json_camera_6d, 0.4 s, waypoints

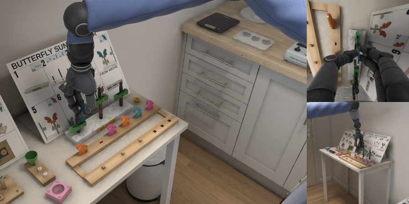R -244 26 1100, -13 73 67, -76 -51 41, 0, tips 0 -11 176, 15 12 178, -15 10 178. Base. Camera 844, 6 -77 -63
{"arm": {"position": [-0.244, 0.026, 1.100], "rotation": [-0.638, 0.460, -0.618, -0.759, -0.509, 0.406], "gripper": 0.000, "thumb": [0.000, -0.011, 0.176], "index": [0.015, 0.012, 0.178], "middle": [-0.015, 0.010, 0.178]}, "base": [0.000, 0.000, 0.000]}

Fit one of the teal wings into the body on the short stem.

{"arm": {"position": [-0.245, 0.031, 1.104], "rotation": [-0.643, 0.453, -0.617, -0.756, -0.504, 0.418], "gripper": 0.000, "thumb": [0.000, 0.000, 0.172], "index": [0.015, 0.005, 0.175], "middle": [-0.015, 0.002, 0.175]}, "base": [-0.001, 0.000, 0.000]}
